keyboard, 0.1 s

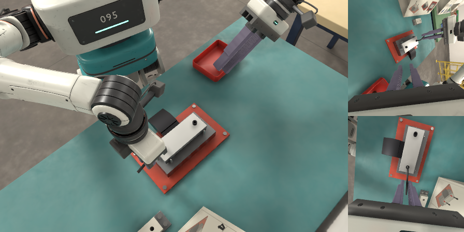R -101 559 201, 1 100 -1, 72 -1 -69, 13. L 95 490 425, -64 71 -31, -64 -71 -31, 26. Base. Camera 655, -6 87 50, 100 6 0

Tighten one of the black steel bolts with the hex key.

R> a6 w7 e9 x2
